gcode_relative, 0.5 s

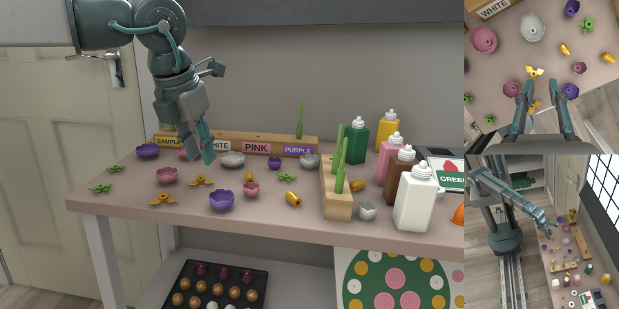R 562 435 876, 12 29 -95, 92 -38 0, 28. Base. Camera 737 -37 1077, -22 90 -38, 97 23 -1

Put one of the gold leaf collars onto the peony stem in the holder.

G91 G1 X-37.6 Y-38.5 Z-6.8 A1.1 B-0.3 C-8.9 S27.8
